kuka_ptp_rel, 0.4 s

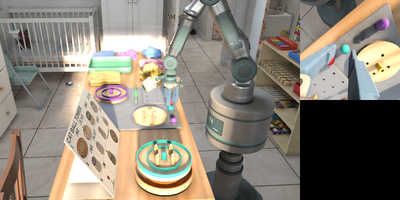R joints 28 24 136 1 19 41, 357 -169 62, 0 1 -100, 94 35 1, 39. Torso joints 170. Base. Camera 977 1077 823, -33 -82 -47, -93 37 1

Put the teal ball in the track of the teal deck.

PTP_REL {A1 0.03, A2 0.32, A3 -0.03, A4 0.05, A5 -0.29, A6 -0.08}
